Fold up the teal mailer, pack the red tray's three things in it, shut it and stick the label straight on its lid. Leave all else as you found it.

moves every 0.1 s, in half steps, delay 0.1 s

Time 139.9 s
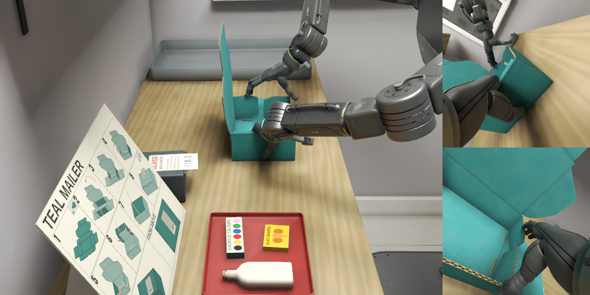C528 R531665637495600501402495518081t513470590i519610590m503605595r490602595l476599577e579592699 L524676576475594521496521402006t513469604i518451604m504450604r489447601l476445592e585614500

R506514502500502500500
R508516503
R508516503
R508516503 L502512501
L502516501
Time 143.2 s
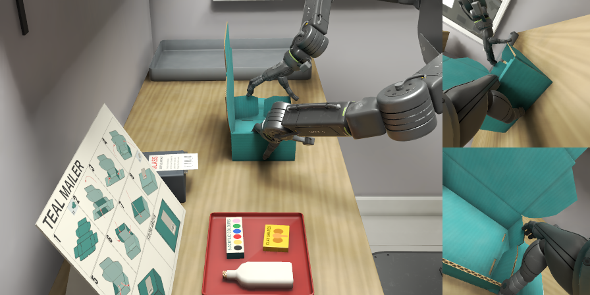C528 R532665637495600501402495519081t513470590i518607591m503605595r490602595l476599577e579592699 L524676576475595520498520402010t511470604i518448605m504447605r489445602l475442592e585614500

Ll501501500
Lt501499500i500501500
hold
Lt501498499
hold
Ll501502500
Lt501504500i500495500m500496500r500496500l501497500
L500528500t501509500i500493500m500494500r500494500l501496499
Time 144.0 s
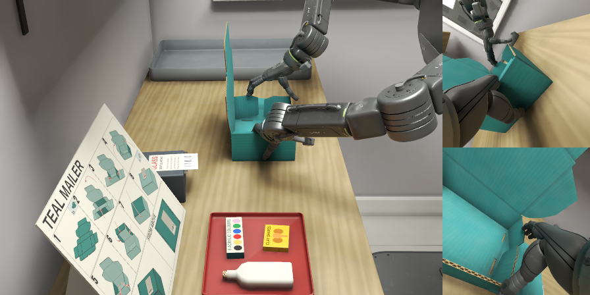C528 R532665637495600501402495519081t513470590i518607591m503605595r490602595l476599577e579592698 L524676576475595520498521402009t512470603i518449605m504448605r489447601l476442592e585615500

Lt501511500m500494500l501496499
L499528502t500507501m500496501l501498499
Lr500498501l501499500
Li500499500
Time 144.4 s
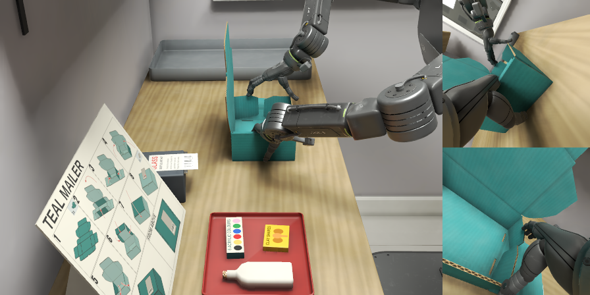C528 R532665637495600501402495519081t513470590i518607591m503605595r490602595l476599577e579592698 L524676576475595521498521402026t513480604i518442605m504442605r489441602l477438591e585615500

Ll500501500
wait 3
R496514501 Ll500500501
R494512500500498500500
R496510501
R497510501
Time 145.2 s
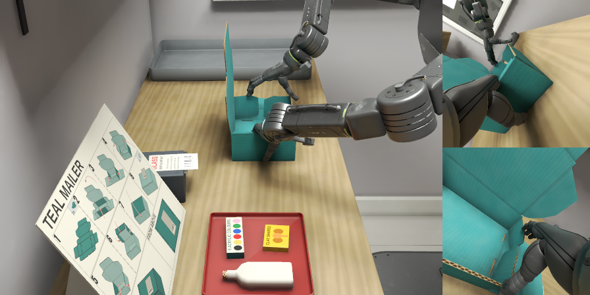C528 R532665637495600501402495518081t513470590i518607592m503605595r490602595l476599577e579592698 L524676576475595521498521402027t513481604i518441605m504441605r489440602l477438592e585615500

R497510501500498500500
hold
hold
hold
L500518500l500501499
